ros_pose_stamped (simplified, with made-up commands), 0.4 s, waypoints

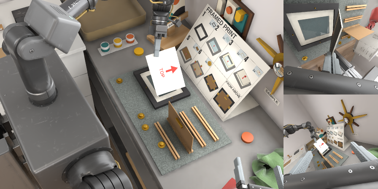R 470 -363 340, 55 82 -14, 77 -57 -27, 110. L 556 263 182, -41 -49 -77, -28 -74 62, 1. Base. Camera 4 -521 1165, 32 51 -80, 85 -52 0
right_pose: {position: {x: 0.4701, y: -0.3630, z: 0.3395}, orientation: {x: -0.711, y: -0.258, z: -0.530, w: 0.385}}
right_gripper: {position: 0.1100}
left_pose: {position: {x: 0.5556, y: 0.2630, z: 0.1822}, orientation: {x: 0.918, y: -0.202, z: -0.159, w: 0.301}}
left_gripper: {position: 0.0012}
base: {forward: 0.0000, left: 0.0000, turn_left: 0.000}

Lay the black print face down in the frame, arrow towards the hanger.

right_pose: {position: {x: 0.4706, y: -0.3632, z: 0.3392}, orientation: {x: -0.711, y: -0.258, z: -0.530, w: 0.385}}
left_pose: {position: {x: 0.5562, y: 0.2613, z: 0.1770}, orientation: {x: 0.919, y: -0.199, z: -0.165, w: 0.297}}
left_gripper: {position: 0.0001}
base: {forward: -0.0002, left: 0.0000, turn_left: 0.001}
